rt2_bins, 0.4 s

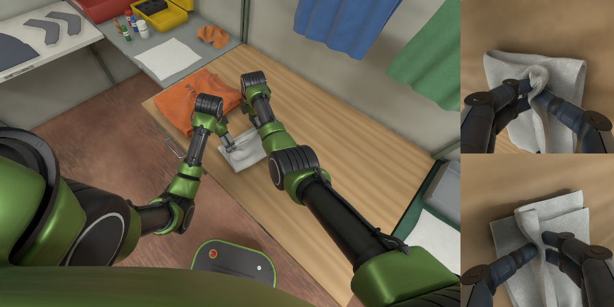R 645 34 839, -26 -43 -86, -64 -59 49, 3, tips 0 -8 142, 12 12 146, -12 13 146. L 525 134 838, -22 -47 -85, 70 53 -47, 0, tips 0 7 142, 12 -9 145, -12 -9 145. Base. Head 15 60. Camera 99 18 1557, 48 13 -87, 26 -97 0

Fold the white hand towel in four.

0 128 129 128 133 122 128 255 128 128 128 128 128 129 128 129 129 128 128 127 133 122 130 255 128 131 130 128 125 130 128 126 129 128 128 128 128 128
